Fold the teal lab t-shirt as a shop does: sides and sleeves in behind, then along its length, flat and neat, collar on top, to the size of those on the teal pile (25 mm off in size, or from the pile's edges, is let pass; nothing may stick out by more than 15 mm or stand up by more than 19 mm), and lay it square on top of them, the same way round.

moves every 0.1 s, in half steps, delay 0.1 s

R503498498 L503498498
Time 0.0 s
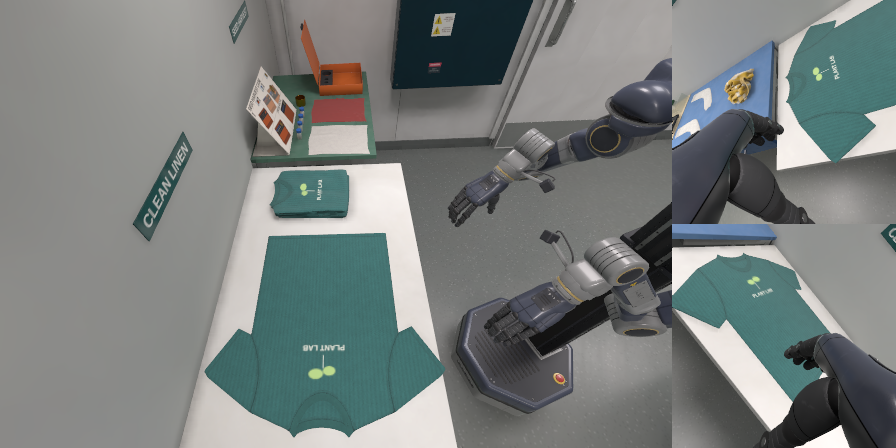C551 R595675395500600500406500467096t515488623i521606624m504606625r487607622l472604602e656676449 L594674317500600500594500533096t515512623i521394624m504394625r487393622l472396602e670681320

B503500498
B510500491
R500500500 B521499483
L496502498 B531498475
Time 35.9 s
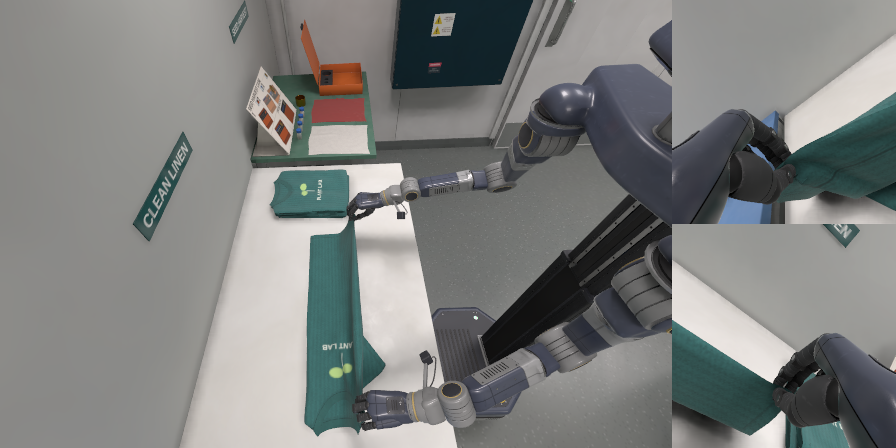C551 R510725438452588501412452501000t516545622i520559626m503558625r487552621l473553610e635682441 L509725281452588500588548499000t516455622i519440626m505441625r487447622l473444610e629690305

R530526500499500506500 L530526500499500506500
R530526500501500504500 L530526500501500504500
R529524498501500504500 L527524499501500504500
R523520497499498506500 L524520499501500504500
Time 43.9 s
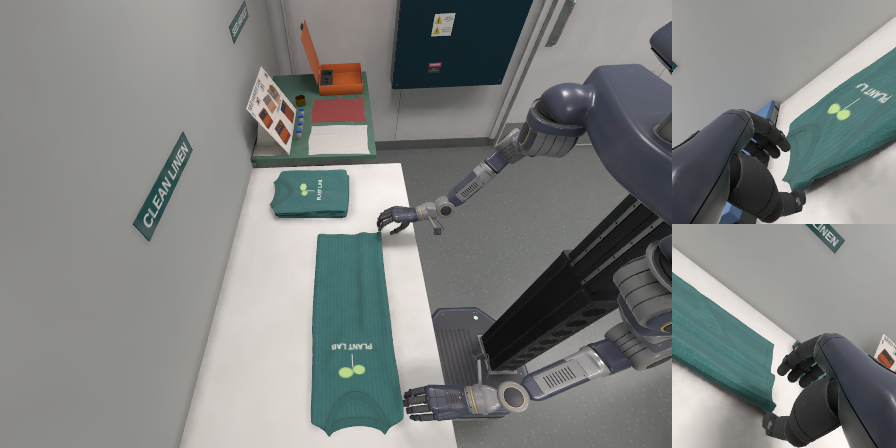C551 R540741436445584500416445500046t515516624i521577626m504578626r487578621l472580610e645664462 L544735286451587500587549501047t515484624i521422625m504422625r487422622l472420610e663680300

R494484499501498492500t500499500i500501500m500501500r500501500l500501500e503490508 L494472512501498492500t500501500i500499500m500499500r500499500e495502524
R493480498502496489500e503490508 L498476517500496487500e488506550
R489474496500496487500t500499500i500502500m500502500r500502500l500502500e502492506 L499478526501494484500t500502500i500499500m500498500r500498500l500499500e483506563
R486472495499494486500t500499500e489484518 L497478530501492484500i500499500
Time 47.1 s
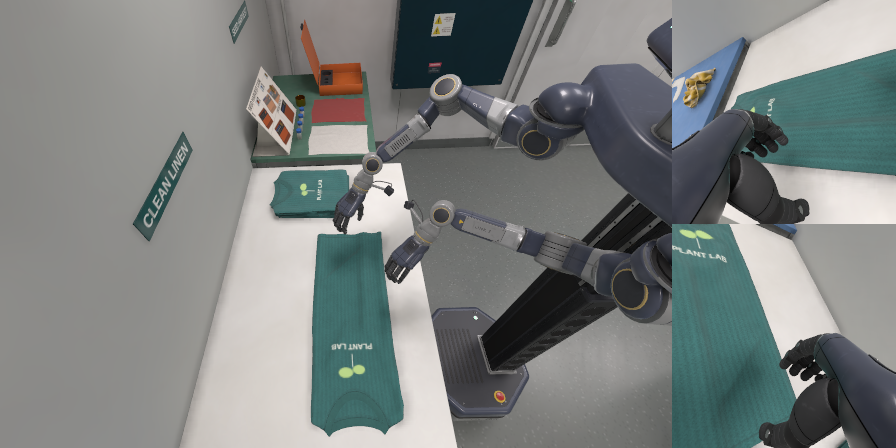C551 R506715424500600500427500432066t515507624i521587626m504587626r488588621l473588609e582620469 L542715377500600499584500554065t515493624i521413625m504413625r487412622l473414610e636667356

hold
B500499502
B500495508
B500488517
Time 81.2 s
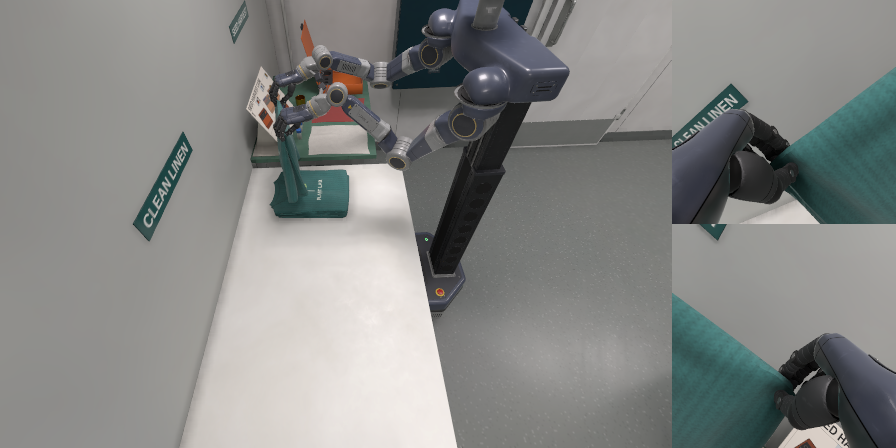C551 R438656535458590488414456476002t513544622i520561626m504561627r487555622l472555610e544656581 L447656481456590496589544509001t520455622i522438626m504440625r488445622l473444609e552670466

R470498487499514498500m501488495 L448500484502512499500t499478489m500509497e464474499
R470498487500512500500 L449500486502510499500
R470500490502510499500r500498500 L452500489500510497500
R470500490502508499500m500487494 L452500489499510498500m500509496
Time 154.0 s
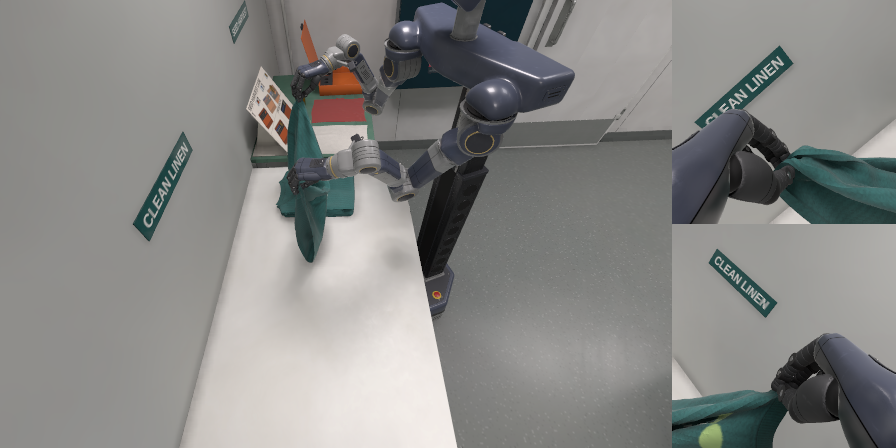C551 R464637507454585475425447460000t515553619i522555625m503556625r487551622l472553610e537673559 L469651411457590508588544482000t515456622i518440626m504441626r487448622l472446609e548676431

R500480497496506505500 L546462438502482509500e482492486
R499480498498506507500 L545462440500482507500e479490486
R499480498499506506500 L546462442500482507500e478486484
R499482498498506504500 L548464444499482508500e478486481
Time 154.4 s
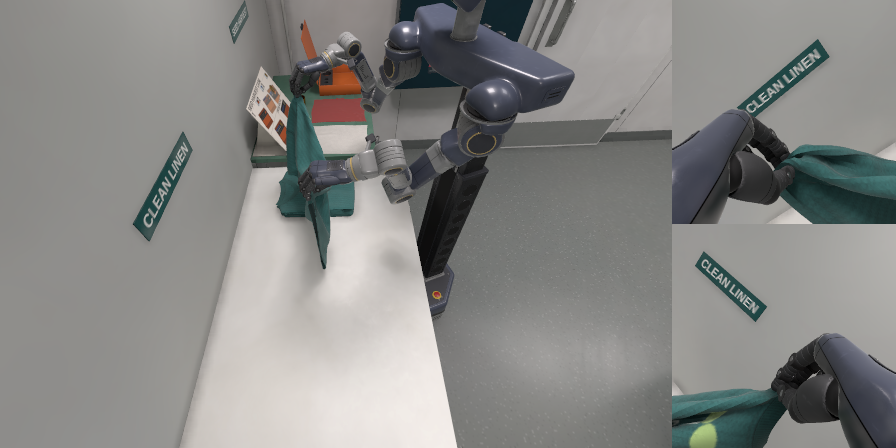C551 R463633507449583475426444464000t515553619i522555625m503556625r487551622l472553610e535671561 L479643397450587503587550495000t515456622i518440626m504441626r487448622l472446609e544675428

R499482498498504504500 L548466444499482508500e477486480
R498482497498504504500 L547466446500482507500
R496484498498506504500e489488508 L547468449500484507500
R499484498499506506500 L546470452499484508500
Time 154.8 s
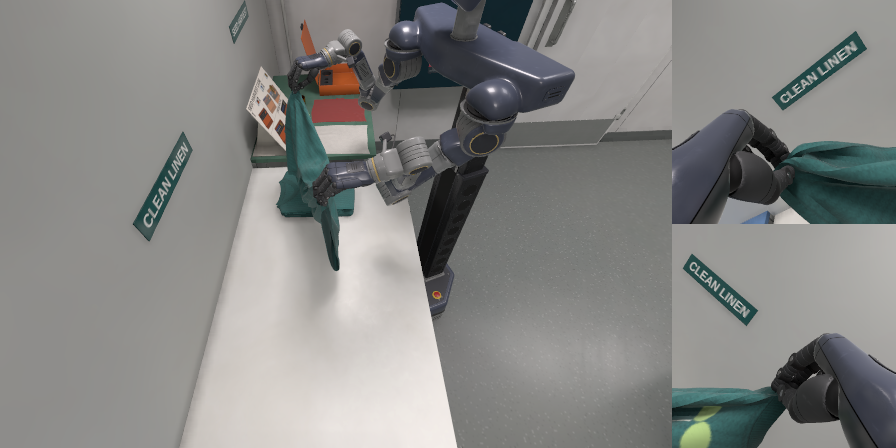C551 R462629507446581476426441468000t515553619i522555625m503556625r487551622l472553610e532669562 L488635384445583495583555507000t514456622i518440626m504441626r487448622l472446609e539672424

R499484498499506506500 L548470454498484507500
R499484498498504504500 L546472455499484506500
R499484498498504504500 L544474459499486506500
R499486498498504504500 L541476461499486506500
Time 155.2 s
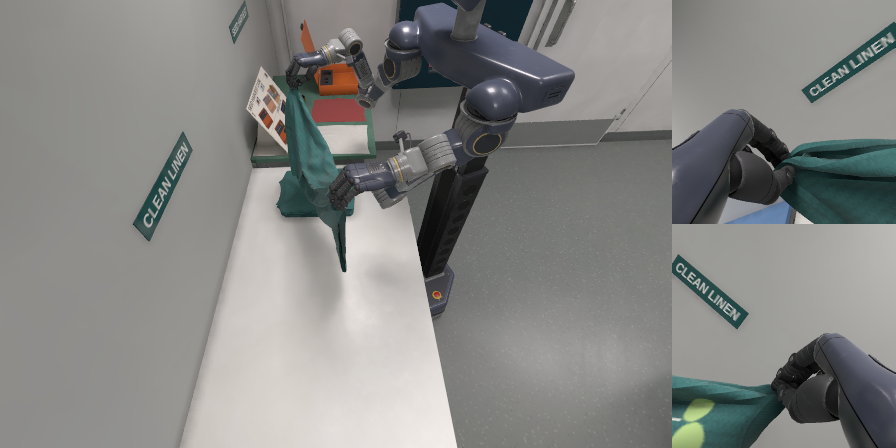C551 R461626507442579477427438471000t515553619i522555625m503556625r487551622l472553610e530667563 L498628374441580488578560516000t514456622i518440626m504441626r487448622l472446609e534667417

R499488498500504503500 L541478464499486506500
R499488498500504503500 L539478465499488506500
R499488498500504503500 L534480469498490504500e481478475
R500492500 L521490481498494504500e490486487
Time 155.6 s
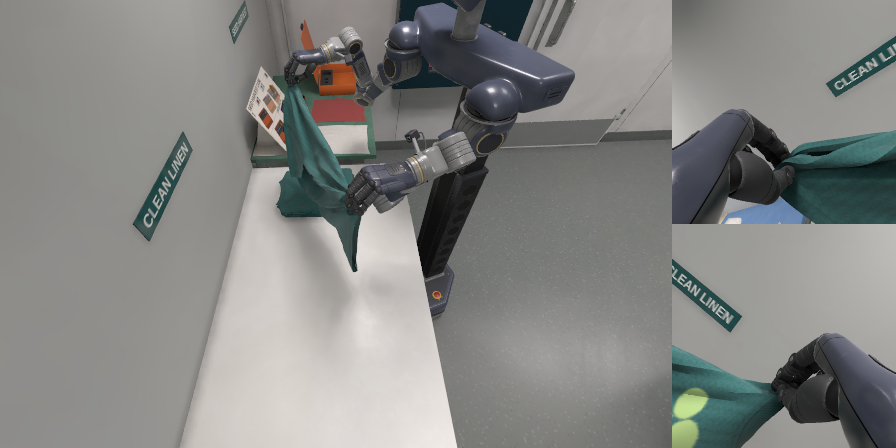C551 R460623507440577478427436474000t515553619i522555625m503556625r487551622l472553610e528665564 L506623366439577481574563523000t514456622i518440626m504441626r487448622l472446609e530663409

L509496496e499498498
hold
hold
hold
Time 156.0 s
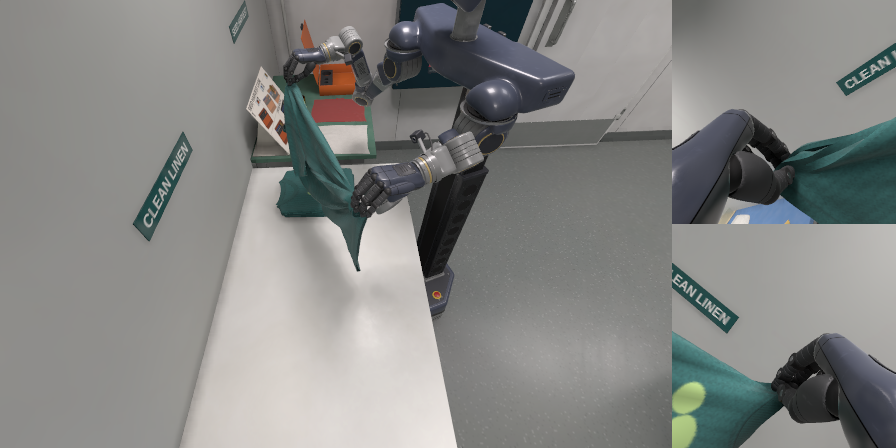C551 R459622507439577479427436475000t515553619i522555625m503556625r487551622l472553610e527665564 L509622364439576479572565525000t514456622i518440626m504441626r487448622l472446609e529661408

hold
hold
hold
hold
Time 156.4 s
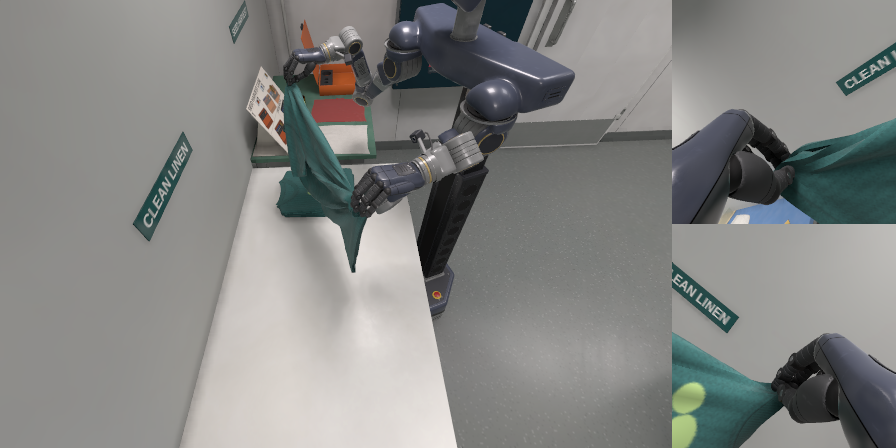C551 R459622507439577479427436475000t515553619i522555625m503556625r487551622l472553610e527665564 L508622364439576479572565525000t514456622i518440626m504441626r487448622l472446609e529661408

hold
B498504499
B494510497
B490516494
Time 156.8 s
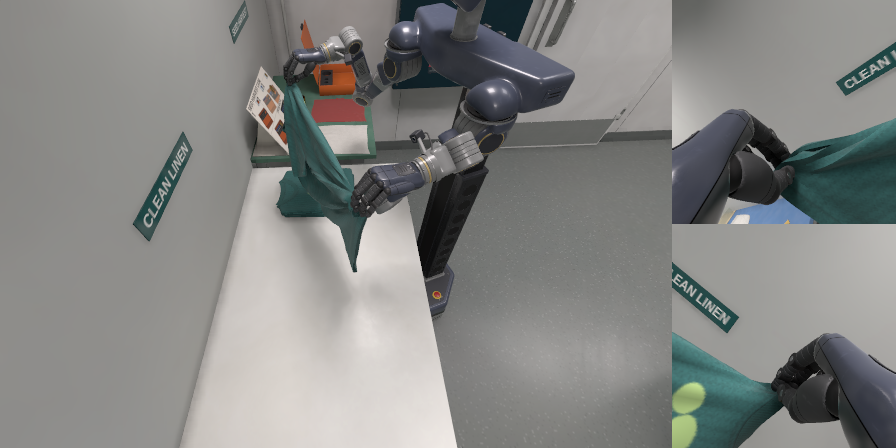C551 R459623507439577479427436475000t515553619i522555625m503556625r487551622l472553610e527665563 L508622364439576479572565524000t514456622i518440626m504441626r487448622l472446609e529661407

B486522492
B482528490
B479533488
B477538487
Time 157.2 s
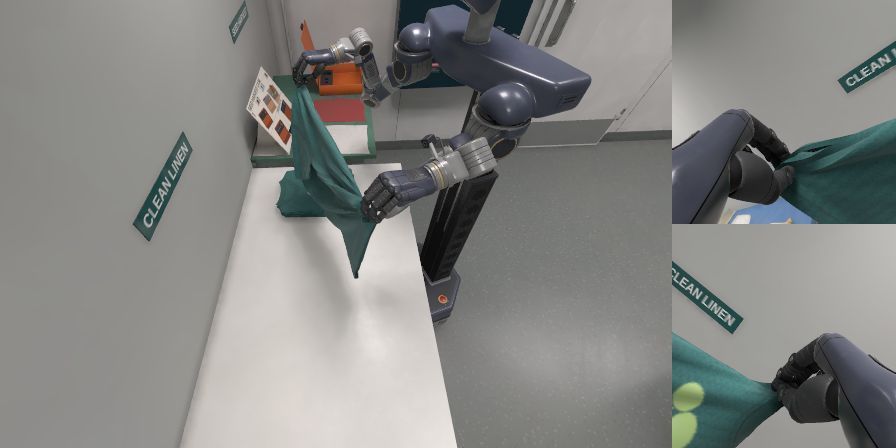C551 R469622503439577480427436477000t515553619i522555625m503556625r487551622l472553610e538665558 L515622358438576480573565523000t514456622i518440626m504441626r487448622l472446609e536661402

B474542485
B472546483
B470550482
B467554481
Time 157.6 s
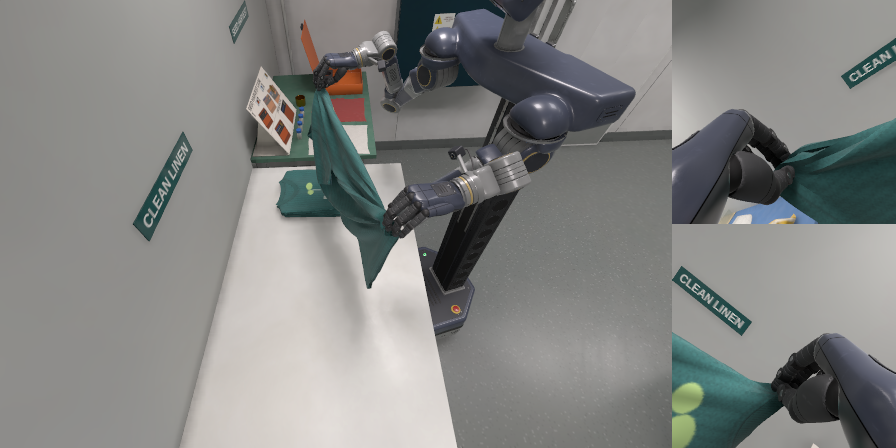C551 R487622495438577483426436480000t515553619i522555625m503556625r487551622l472553610e559665546 L526622348438576483574565519000t514456622i518440626m504441626r487448622l472446609e550661391

B465556480
B465558479
B464560479
B463561479
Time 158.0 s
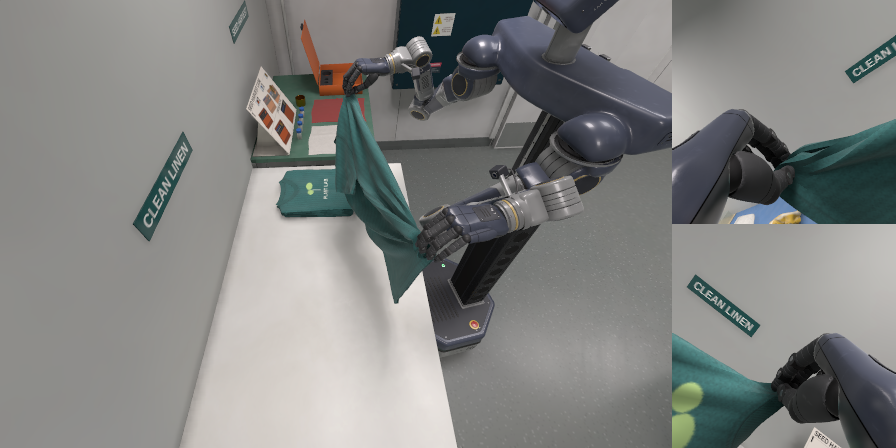C551 R511622482437577487425436485000t515553619i522555625m503556625r487551622l472553610e586665530 L541622333436576487575565515000t514456622i518440626m504441626r487448622l472446609e567661374

B463561479
B464560479
B464559479
B465557479
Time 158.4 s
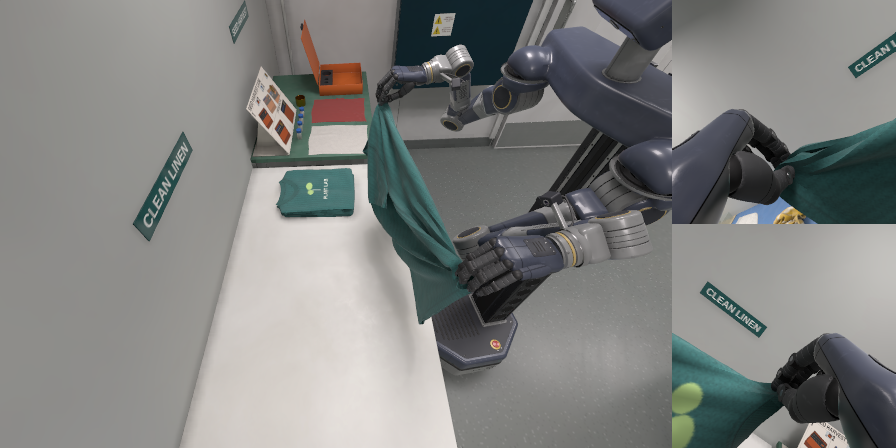C551 R536622466436577491424436490000t515553619i522555625m503556625r487551622l472553610e613665509 L556622316436576492576565510000t515456622i518440626m504441626r487448622l472446609e584661356

B467555480
B469552481
B470549483
B472545484
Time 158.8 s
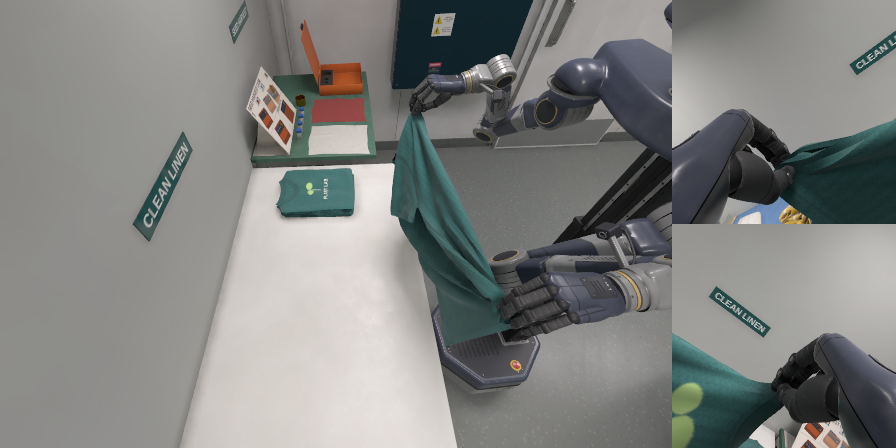C551 R560622449436577496423436495000t515553619i522555625m503556625r487551622l472553610e643665484 L570622298435576496576565505000t515456622i518440626m504441626r487448622l472446609e602661334

B475540486
B478535487
B481530489
B485525491
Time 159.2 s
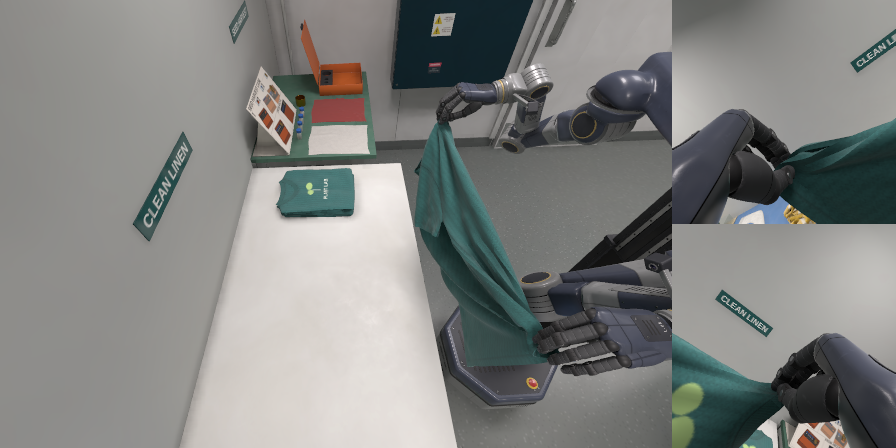C551 R573622438436577498423436498000t515553619i522555625m503556625r487551622l472553610e655665473 L577622287435576499576565502000t515456622i518440626m504441626r487448622l472446609e610661324

B488519493
B492513495
B496507498
hold
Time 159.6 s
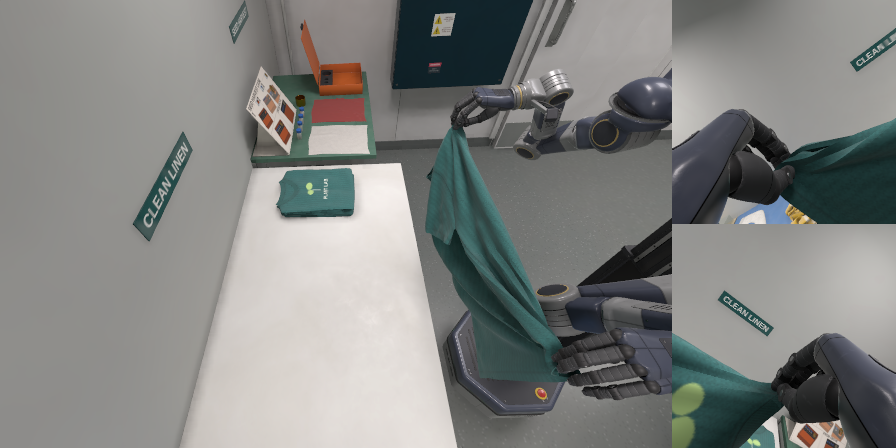C551 R581622432436577500423436500000t515553619i522555625m503556625r487551622l472553610e663665465 L581622281435576500576565500000t515456622i518440626m504441626r487448622l472446609e615661317

hold
hold
L504498499
hold
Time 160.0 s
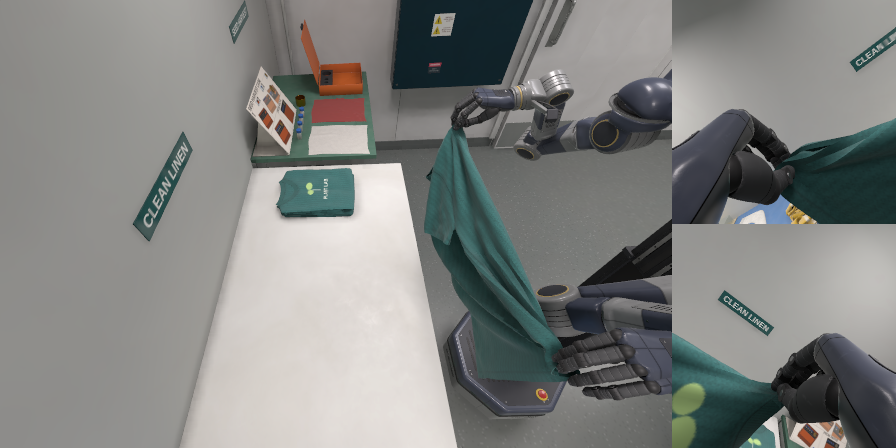C551 R580623433436577500423436500000t515553619i522555625m503556625r487551622l472553610e663665464 L581622281435576500576565500000t515456622i518440626m504441626r487448622l472446609e615661316

hold
hold
hold
hold
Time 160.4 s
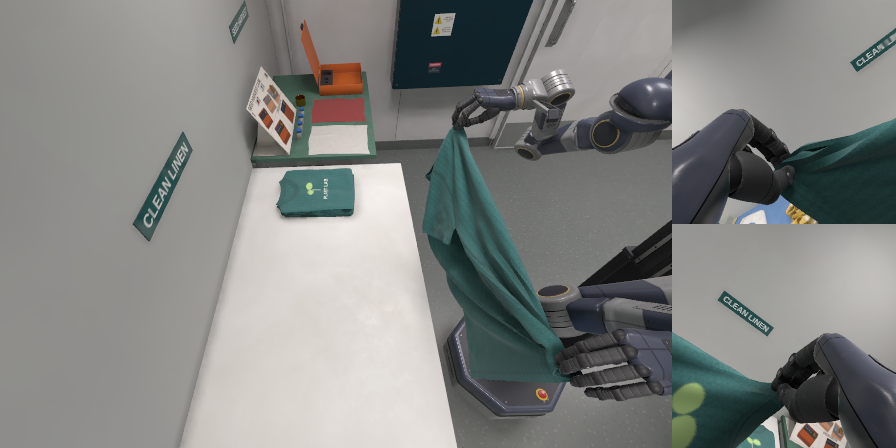C551 R581622432436577500423436500000t515553619i522555625m503556625r487551622l472553610e663665464 L581622281435576500576565500000t515456622i518440626m504441626r487448622l472446609e615661316

hold
hold
hold
hold
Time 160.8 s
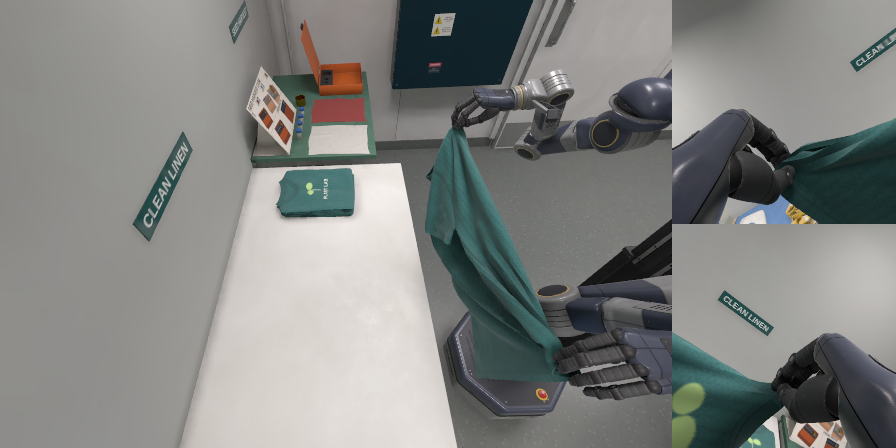C551 R581622432436577500423436500000t515553619i522555625m503556625r487551622l472553610e663665464 L581622281435576500576565500000t515456622i518440626m504441626r487448622l472446609e615661316

hold
hold
hold
hold
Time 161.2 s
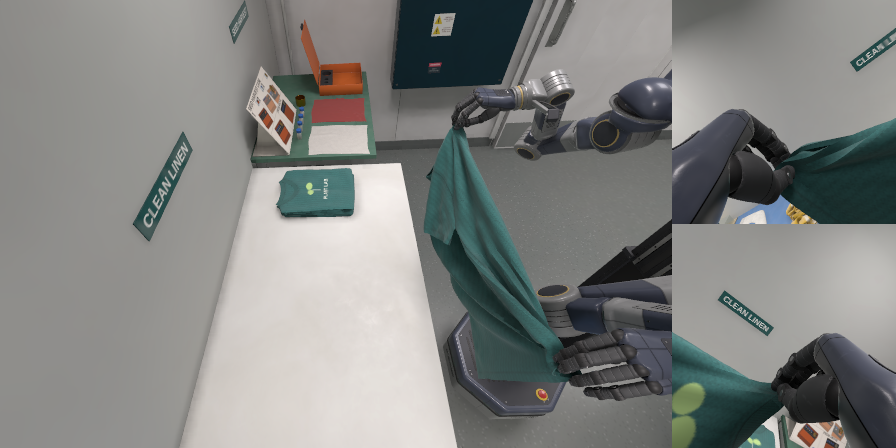C551 R581622432436577500423436500000t515553619i522555625m503556625r487551622l472553610e663665464 L581622281435576500576565500000t515456622i518440626m504441626r487448622l472446609e615661316

hold
hold
hold
hold
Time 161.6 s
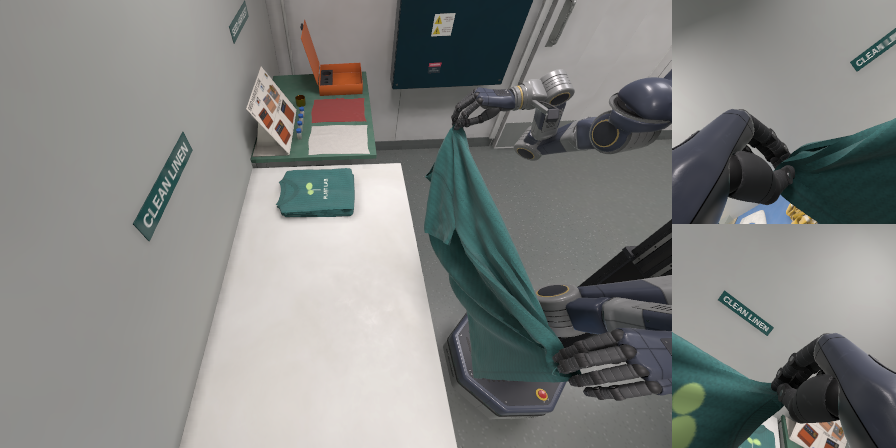C551 R581622432436577500423436500000t515553619i522555625m503556625r487551622l472553610e663665464 L581622281435576500576565500000t515456622i518440626m504441626r487448622l472446609e615661316

hold
hold
hold
hold
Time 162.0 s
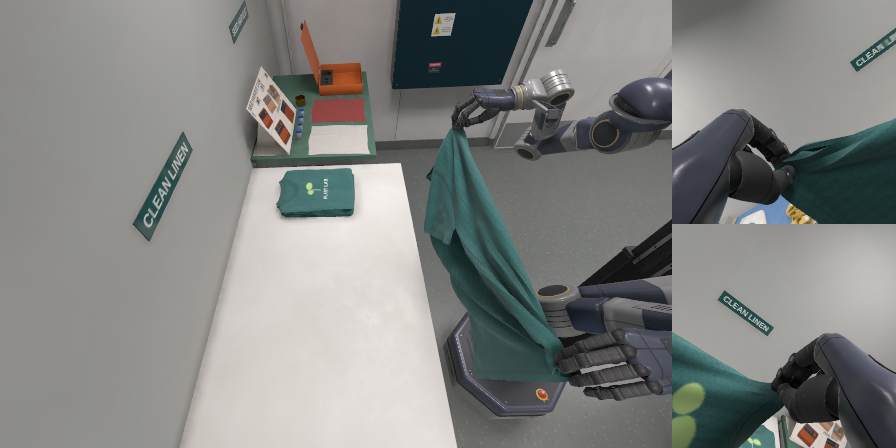C551 R581622432436577500423436500000t515553619i522555625m503556625r487551622l472553610e663665464 L581622281435576500576565500000t515456622i518440626m504441626r487448622l472446609e615661316

hold
R504514505500500497500 L504508505499500498500
R504532509501500494500 L504518509500500497500
R505544514501500494500 L504524512501500494500
R504548515500502493500 L504528515501500494500
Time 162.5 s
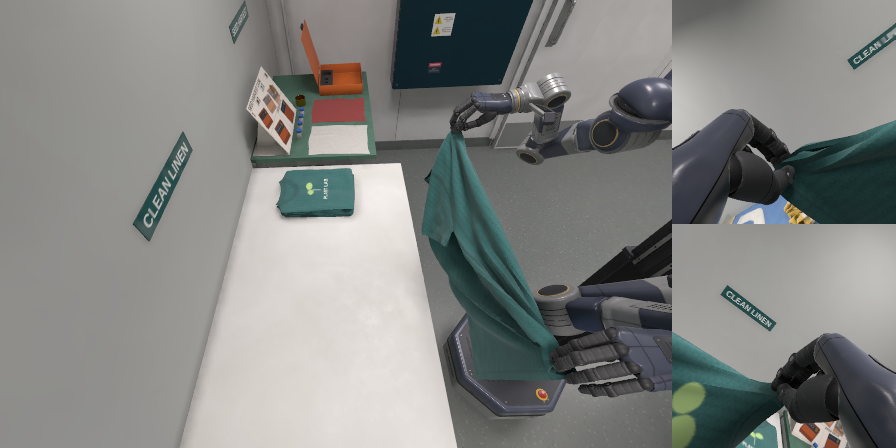C551 R581629434438579500421438499000t515553619i522555625m503556625r487551622l472553610e667670460 L581626283437578500578563500000t515456622i518440626m504441626r487448622l472446609e618665318

R505552516500502493500 L503530518501500494500
R505556516501500492500 L503532518500502493500
R505560516500500490500e532532453 L503536518500502493500
R505564519500500490500e531532449 L502540519500500493500
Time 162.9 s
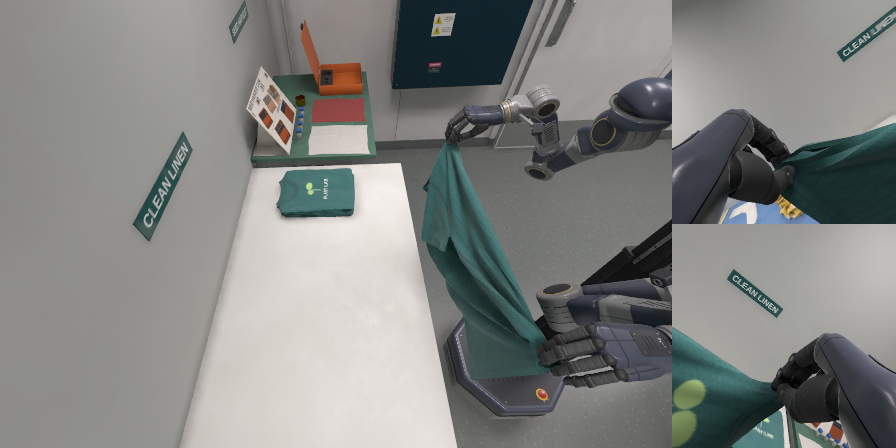C551 R581640438443582500418443500000t515553619i522555625m503556625r487551622l472553610e672677452 L582632286441581500581559499000t515456622i518440626m504441626r487448622l472446609e624670321

R505568519500500490500e520534434 L503542520500500493500
R505570519500502490500e504538419 L503542520501500492500
R502572519502502489500e495534411 L503546520501500492500
R501572517502500489500e495524418 L503548520501500492500
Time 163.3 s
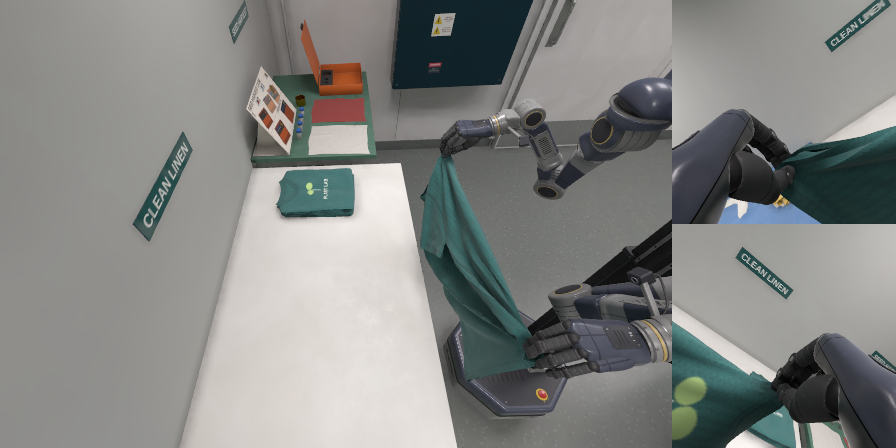C551 R582658443450587500413450501000t515553619i522555625m503556625r487551622l472553610e676686431 L582644292447585501585553500000t515456622i518440626m504441626r487448622l472446609e641680324

R503574518500500490500e496518425 L503548520500500493500
R505574519500500490500e498514434 L502550519500500493500
R502574519500500490500 L502550519500500493500
R501574517500500490500 L501550522501500492500
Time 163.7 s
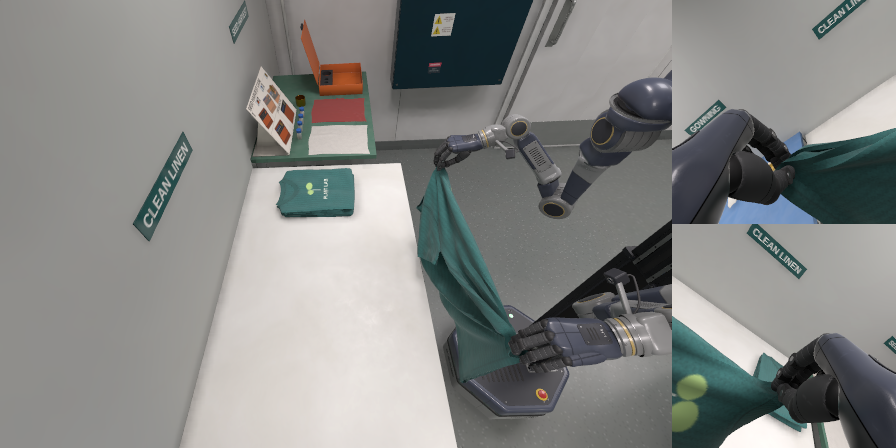C551 R582675447457590500410457501000t515553619i522555625m503556625r487551622l472553610e676689416 L582655297452588500588548499000t515456622i518440626m504441626r487448622l472446609e660687320

R501572517501500492500 L502552519500500490500
R502570516501500492500 L502552519500500493500
R501570514501502492500 L502550519500500493500
R501568514501502492500 L502548516500500493500
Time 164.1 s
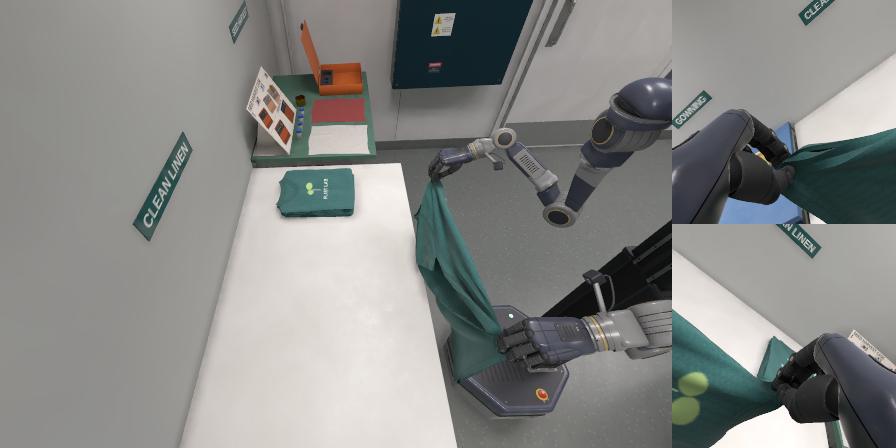C551 R582691451464593500407464501000t515553619i522555625m503556625r487551622l472553610e676690409 L582667301458591500591542499000t515456622i518440626m504441626r487448622l472446609e676690306

R501564514501500492500 L501548514500500493500
R501560512500500493500 L502546516501500494500
R501556512500500493500 L501542514501500494500
R503550510501500494500 L502538513501500494500t504476488
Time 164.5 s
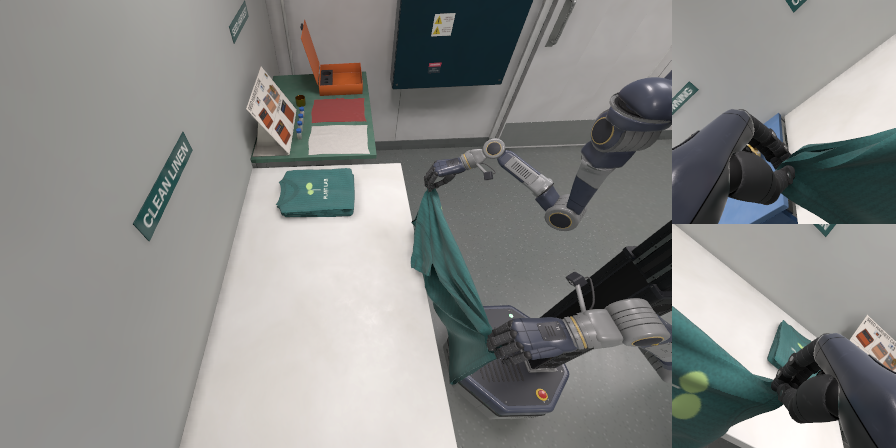C551 R582704453469595500405469501000t515553619i522555625m503556625r487551622l472553610e676690407 L582676304462593500593538499000t515456622i518440626m504441626r487448622l472446609e683689297

R502544509501500494500 L503536510501500494500e517492467
R500538507 L502530509e514494472
R502522503500500497500 L502516503
R504506502 L503504500500500500500
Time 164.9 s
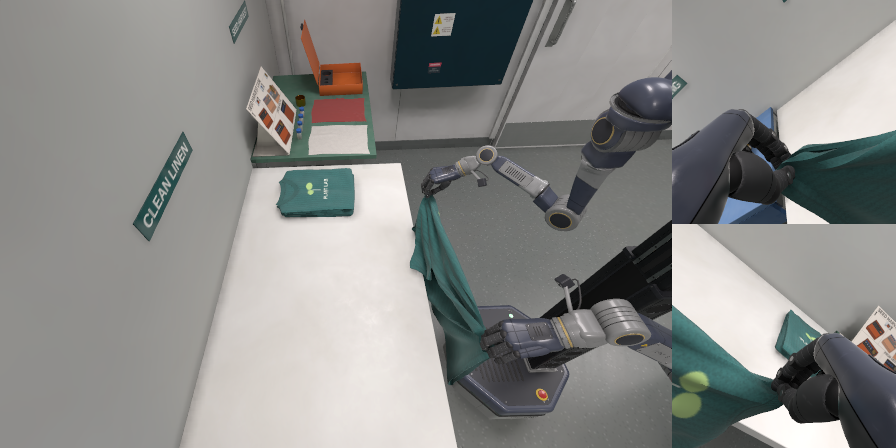C551 R582714455472596500404472501000t515553619i522555625m503556625r487551622l472553610e676690407 L582683307465594500594535499000t515456622i518440626m504441626r487448622l472446609e687687290

hold
hold
hold
hold
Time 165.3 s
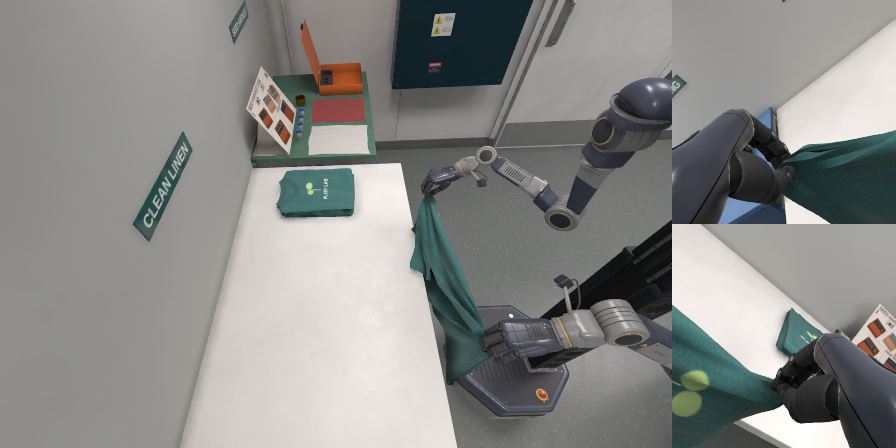C551 R582714455473596500404473501000t515553619i522555625m503556625r487551622l472553610e676690407 L582684307466594500594534499000t515456622i518440626m504441626r487448622l472446609e688687290

hold
R501498502
hold
hold
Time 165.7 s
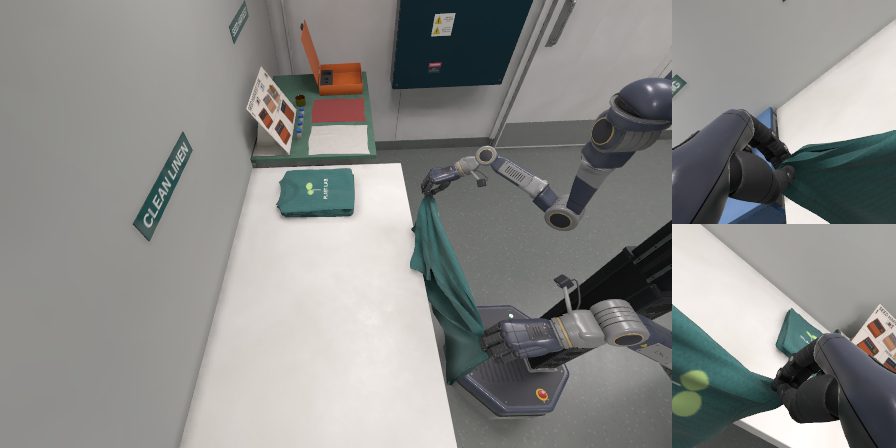C551 R582714455473596500404473501000t515553619i522555625m503556625r487551622l472553610e676690407 L582684307466594500594534499000t515456622i518440626m504441626r487448622l472446609e688687290

hold
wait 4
R495504494501500502500 L491508492
R488512487 L479520486
R482516483500500503500 L471526482
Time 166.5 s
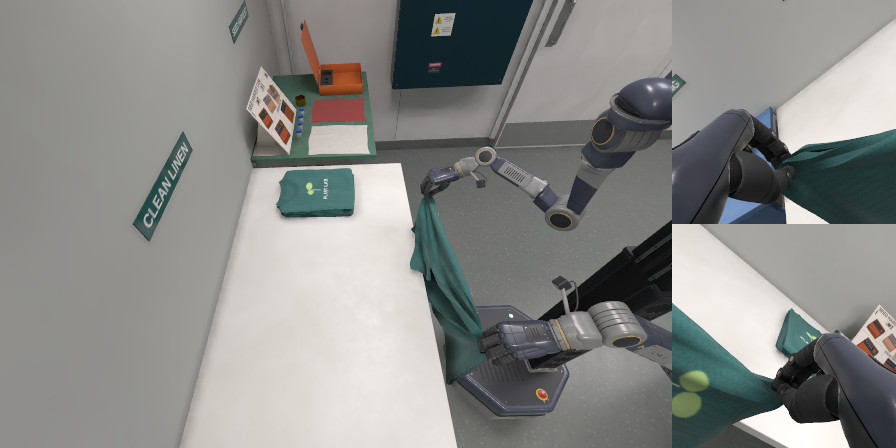C551 R581715455472596500404472501000t515553619i522555625m503556625r487551622l472553610e676690407 L580685306466594500594534499000t515456622i518440626m504441626r487448622l472446609e687687291

R481518482 L467528480
R477518480500500503500 L463530478500500503500
R476520478501500504500 L460532477
R476520478501500504500 L459534476501500504500
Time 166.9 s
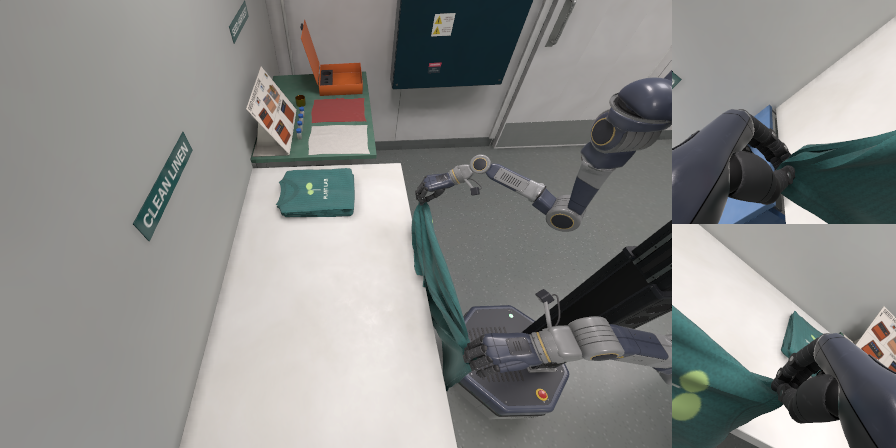C551 R576719450470595500405470501000t515553619i522555625m503556625r487551622l472553610e676690407 L572692301465594500594535499000t515456622i518440626m504441626r487448622l472446609e684689296

R472520476501500504500 L456534475
R469520476501500504500 L454536472498500504500
R469520476501500504500 L452538474499500506500
R466520475499500506500 L451540472499498506500
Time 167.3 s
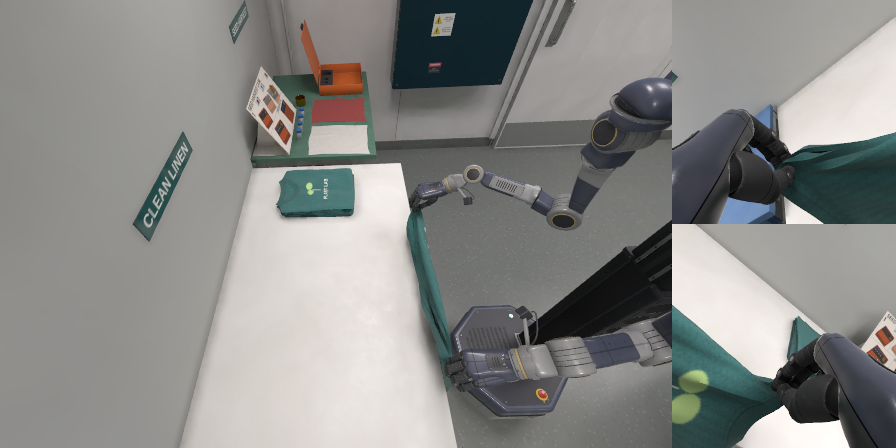C551 R568724445467594500406467501000t515553619i522555625m503556625r487551622l472553610e676690409 L560702295462593501593538499000t515456622i518440626m504441626r487448622l472446609e675690309

R464520472499500506500 L450538470499498506500
R463518471500500507500 L450538470499500506500
R462516473500500507500 L448540472500500507500
R462516473500500507500 L448540472500500507500
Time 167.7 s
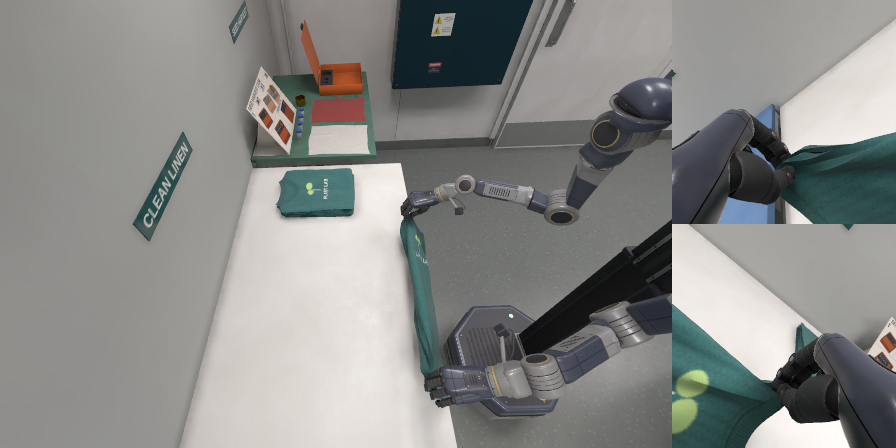C551 R560728439464593500407464501000t515553619i522555625m503556625r487551622l472553610e675690413 L549709290459591501591541499000t515456622i518440626m504441626r487448622l472446609e665689316

R461516475500500507500 L448538472500500507500e438484517
R460516477 L449538476499500508500e439482509
R460516480499500506500 L449538479
R461514482500500507500 L451536482499500506500
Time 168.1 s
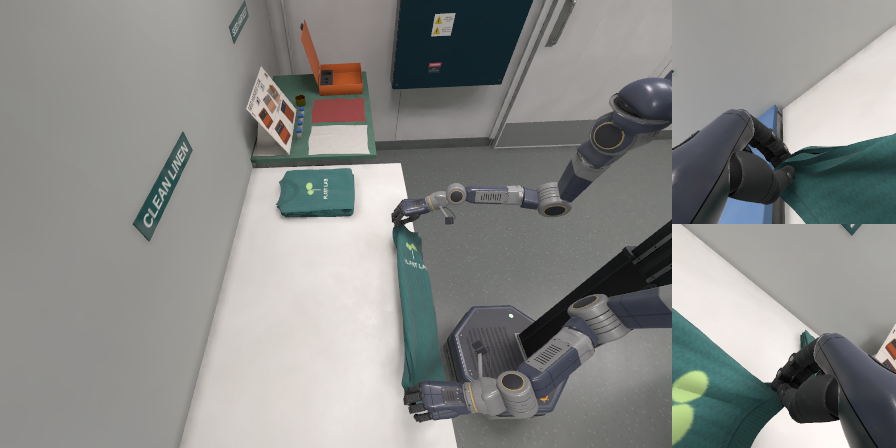C551 R551732434460592500408460500000t515553619i522555625m503556625r487551622l472553610e672689421 L537719284455589501589545499000t515456622i518440626m504441626r487448622l472446609e651685320

R461514485500502507500 L452534484499500506500
R462512486 L455534484499498506500
R463510485501500504500 L455532487499498506500
R466510488502500506500 L459530489499500506500
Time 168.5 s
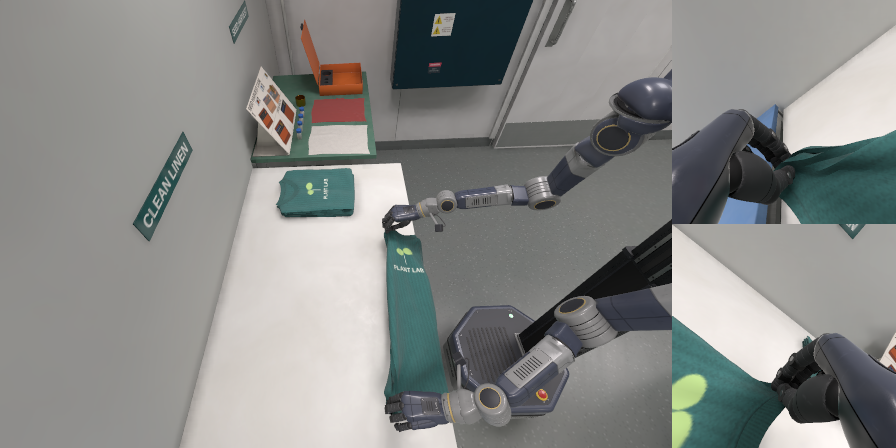C551 R541736431457590500410457501000t515553619i522555625m503556625r487551622l472553610e665687427 L526727281452588501588548499000t515456622i518440626m504441626r487448622l472446609e640681317

R467508490499500506500 L462526489499500506500
R470506490 L466522491
R475506494501500504500 L472518493500500503500
R488504497 L485510497500500503500
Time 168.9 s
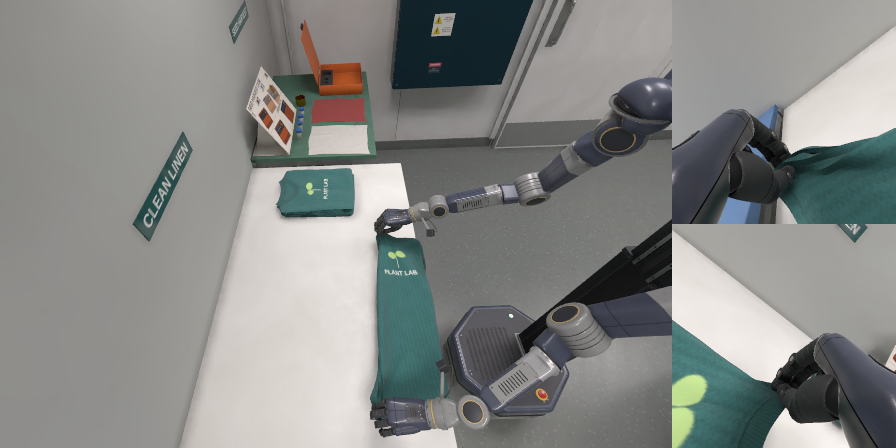C551 R534738428454589500411454501000t515553619i522555625m503556625r487551622l472553610e657685430 L517733278449586500586551499000t515456622i518440626m504441626r487448622l472446609e630676310

hold
R503498500
hold
hold
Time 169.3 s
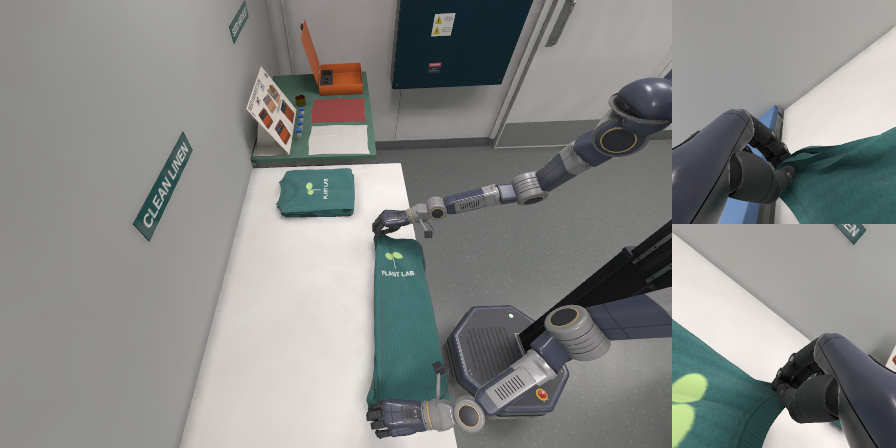C551 R532738428453588501412453501000t515553619i522555625m503556625r487551622l472553610e655685430 L515734278449586500586551499000t515456622i518440626m504441626r487448622l472446609e627674308

hold
L503498500
R503500500
L504498502
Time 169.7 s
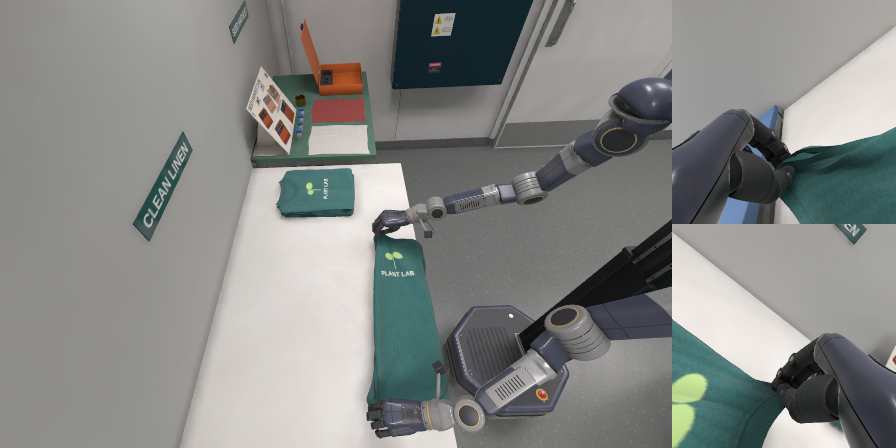C551 R532738428453588501412453501000t515553619i522555625m503556625r487551622l472553610e655685430 L515734278449586500586551499000t515456622i518440626m504441626r487448622l472446609e627674308

hold
hold
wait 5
B501500500
B506500500
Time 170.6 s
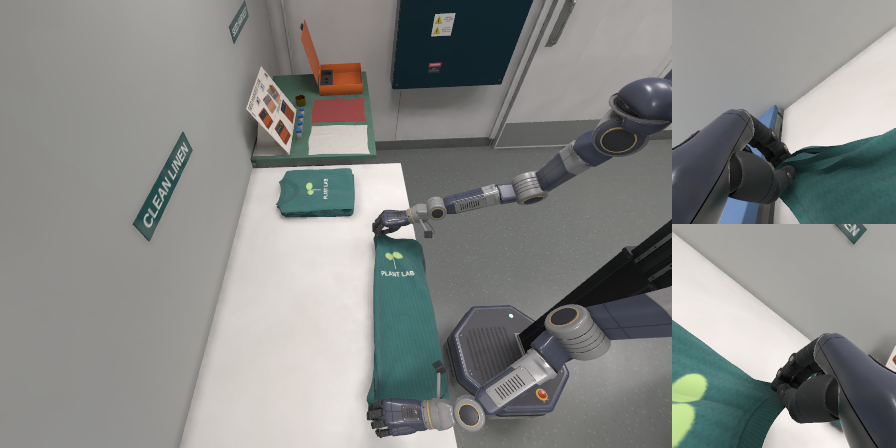C551 R532739428453588501412453501000t515553619i522555625m503556625r487551622l472553610e655685430 L516734279449586500586551499000t515456622i518440626m504441626r487448622l472446609e627674309

L500498500 B515500500
L497500500 B525500499
B534500499
B541500499
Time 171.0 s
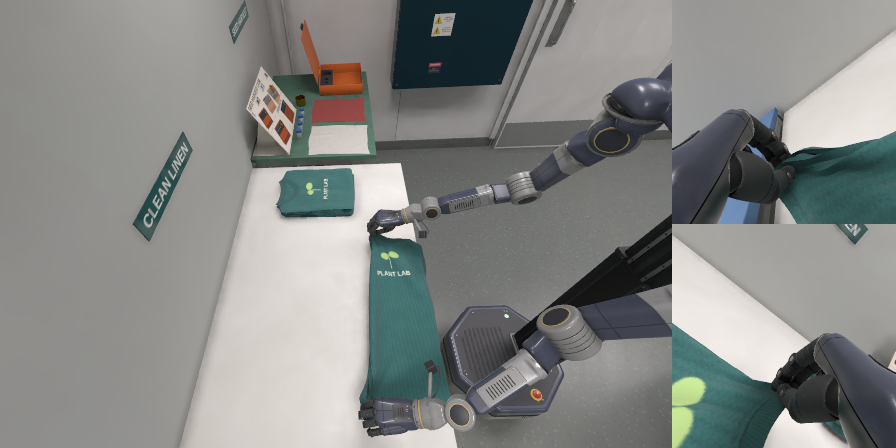C551 R523738429453588501412452501000t515553619i522555625m503556625r487551622l472553610e644684431 L506733279448586501586552499000t515456622i518440626m504441626r487448622l472446609e617674308

Ll500501500 B546500499
B549500498
B550499498
B550499499
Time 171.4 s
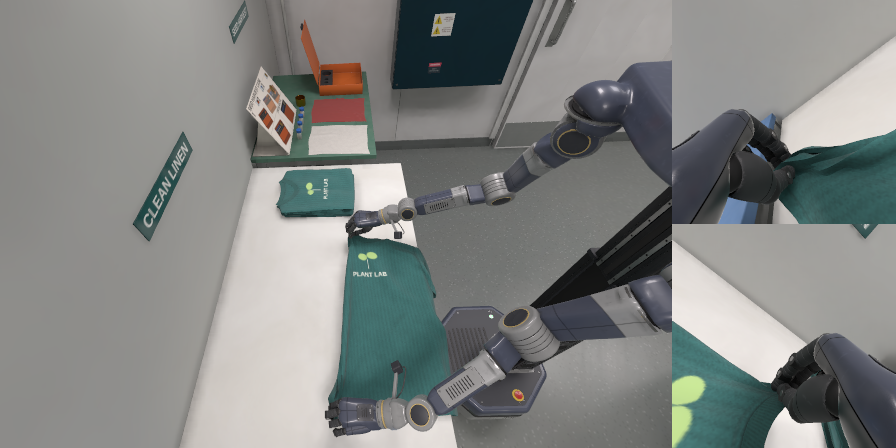C551 R504739429453588501412453501000t515553619i522555625m503556625r487551622l472553610e629684431 L486734280449586501586551499000t515456622i518440626m504441626r487448622l472446609e601674309

B548500499
B543500499
B537500499
B531500499
